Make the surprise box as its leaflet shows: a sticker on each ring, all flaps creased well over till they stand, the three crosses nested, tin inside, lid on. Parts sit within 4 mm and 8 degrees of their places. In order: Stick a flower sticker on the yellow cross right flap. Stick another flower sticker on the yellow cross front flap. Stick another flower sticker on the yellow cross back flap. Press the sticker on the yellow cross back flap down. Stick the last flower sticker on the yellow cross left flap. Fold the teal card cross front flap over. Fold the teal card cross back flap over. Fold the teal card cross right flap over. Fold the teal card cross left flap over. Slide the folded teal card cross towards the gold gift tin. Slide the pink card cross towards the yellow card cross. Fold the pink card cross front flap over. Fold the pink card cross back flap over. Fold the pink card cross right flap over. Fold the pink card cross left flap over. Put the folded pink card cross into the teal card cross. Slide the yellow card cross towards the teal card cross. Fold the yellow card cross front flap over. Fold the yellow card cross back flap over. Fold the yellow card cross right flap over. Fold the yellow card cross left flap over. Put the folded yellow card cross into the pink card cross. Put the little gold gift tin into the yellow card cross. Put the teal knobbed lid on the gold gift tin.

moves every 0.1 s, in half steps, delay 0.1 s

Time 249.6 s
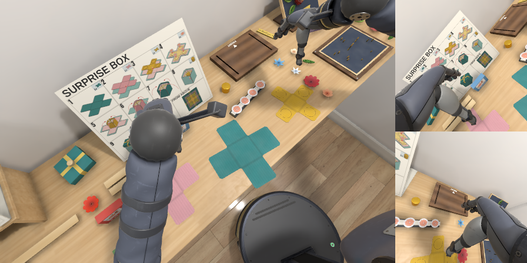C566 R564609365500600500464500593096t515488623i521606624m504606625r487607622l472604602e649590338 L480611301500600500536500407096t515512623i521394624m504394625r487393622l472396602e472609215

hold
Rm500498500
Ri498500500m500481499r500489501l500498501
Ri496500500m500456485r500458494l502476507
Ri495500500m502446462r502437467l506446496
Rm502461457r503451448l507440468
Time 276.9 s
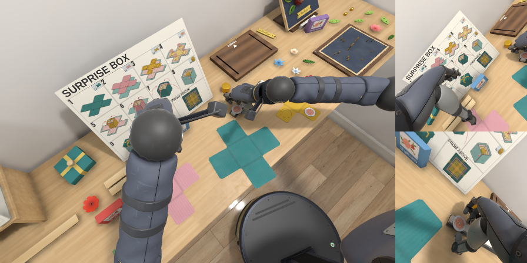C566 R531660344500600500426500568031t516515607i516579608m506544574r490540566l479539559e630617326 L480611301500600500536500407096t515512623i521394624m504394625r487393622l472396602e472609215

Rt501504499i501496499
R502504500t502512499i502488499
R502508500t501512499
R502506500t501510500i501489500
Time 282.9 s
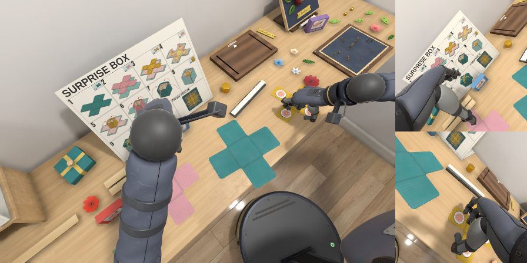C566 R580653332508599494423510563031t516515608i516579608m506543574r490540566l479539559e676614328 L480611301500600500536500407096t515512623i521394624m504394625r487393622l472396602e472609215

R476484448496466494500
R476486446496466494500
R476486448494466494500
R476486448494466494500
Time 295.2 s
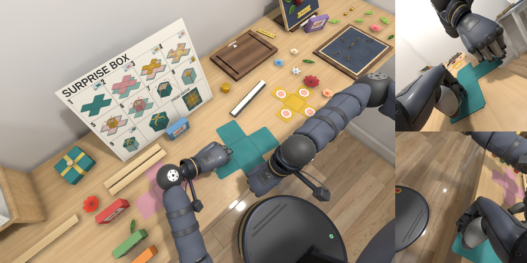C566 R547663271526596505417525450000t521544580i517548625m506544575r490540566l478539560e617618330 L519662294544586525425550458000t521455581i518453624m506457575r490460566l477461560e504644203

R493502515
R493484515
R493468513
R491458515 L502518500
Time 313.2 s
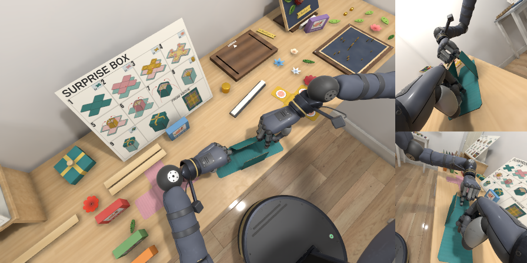C566 R551650304487594469405479478000t521544580i517548625m506544575r490540566l478539559e658620334 L519662294544586525425551458000t521455581i517450625m506457575r490460566l477461560e504644203

R459480467529508490500
R456492449525506490500
R482498443516508493500
R508500447506512498500
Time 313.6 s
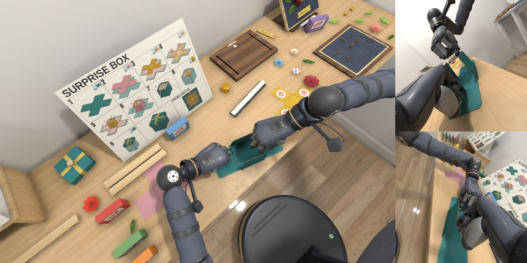C566 R544647296492599489402490481000t521544580i517548625m506544575r490540566l478539559e645616337 L519662294544586525425551458000t521455581i517449625m506457575r490460566l477461560e504644203

R516502467
R506502494
R485502535
R467502571
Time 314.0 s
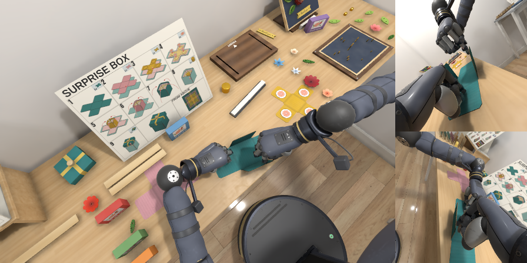C566 R545647293492599491402491485000t521544580i517548625m506544575r490540566l478539559e643618336 L519662294544586525425551458000t521455581i517449625m506457575r490460566l477461560e504644203

R462500585
R462500587
R462502587
R464502579
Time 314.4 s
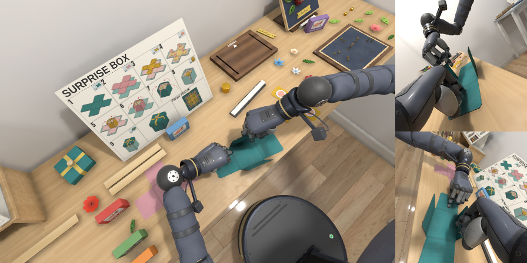C566 R538647309493599490402491485000t521544580i517548625m506544575r490540566l478539559e641615337 L519662294544586525425551458000t521455581i517449625m506457575r490460566l477461560e504644203

R478500550
R493502521500504500500
R519502507500516496500
R542502501499528492500
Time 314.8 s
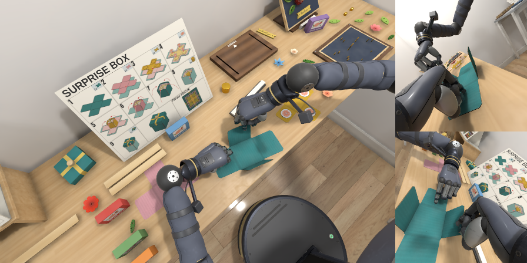C566 R534647318493599490401491488000t521544580i517548625m506544575r490540566l478539559e639613338 L519662294544586525425551458000t521455581i517449625m506457575r490460566l477461560e504644203

R550502500499534492500
R550504500499534492500e540490503
R546506501499534490500e532492502
R542508499499534488500
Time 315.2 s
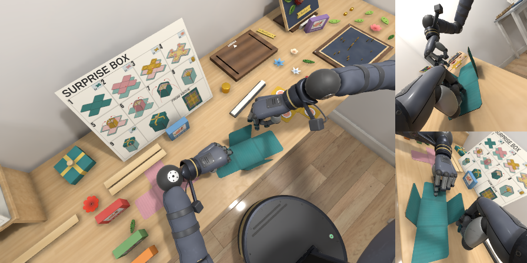C566 R546647318496600491401498513000t521544580i517548625m506544575r490540566l478539559e648612338 L519662294544586525425551458000t521455581i517449625m506457575r490460566l477461560e504644203

R536510497497532488500
R532512496495532486500
R532512496495532486500
R532514496497532486500
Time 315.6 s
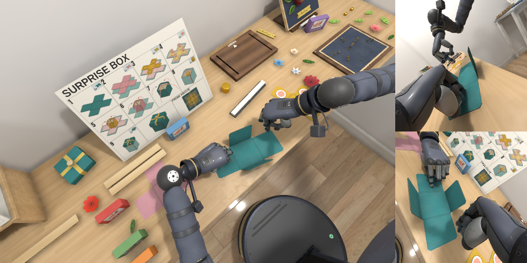C566 R554649317503599489408507538000t521544580i517548625m506544575r490540566l478539559e651613338 L519662294544586525425551458000t521455581i517449625m506457575r490460566l477461560e504644203

R532516496497532486500
R530516496495532486500
R530514496495532486500
R532514496497532486500
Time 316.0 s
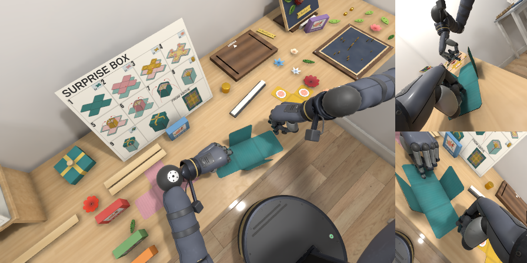C566 R562652315509598484421517559000t521544580i517548625m506544575r490540566l478539559e652614337 L519662294544586525425551458000t521455581i517449625m506457575r490460566l477461560e504644203

R532516494497532486500
R530518496495530486500
R518526499497518492500
R508536501
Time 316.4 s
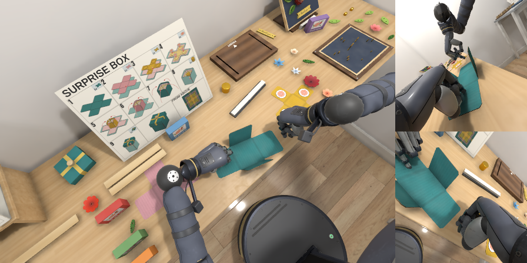C566 R569655314514597479439525575000t521544580i517548625m506544575r490540566l478539559e651617336 L519662294544586525425551458000t521455581i517449625m506457575r490460566l477461560e504644203

R500534502
R496526502e502502498
R492514501
R492508499i500501500
